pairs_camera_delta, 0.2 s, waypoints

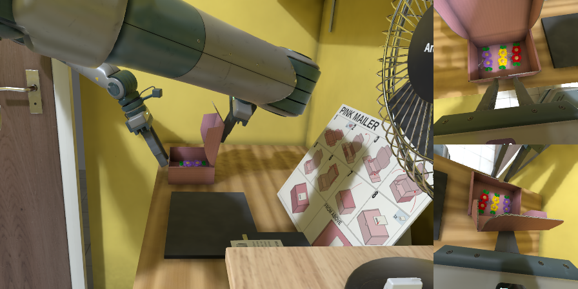R 14 -22 1075, -37 66 65, 0 -70 71, 0. L -166 47 1084, 42 85 31, 10 30 -95, 41. Base. Camera 416, 5 -95 -30

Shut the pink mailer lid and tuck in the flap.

R: position x=-61 y=+2 z=-6 rotation rx=+0.7 ry=+3.3 rz=-6.2 | L: position x=+0 y=+0 z=+1 rotation rx=+0.1 ry=-0.6 rz=+0.1 | base forward=+0 left=+1 turn_left=+0.0
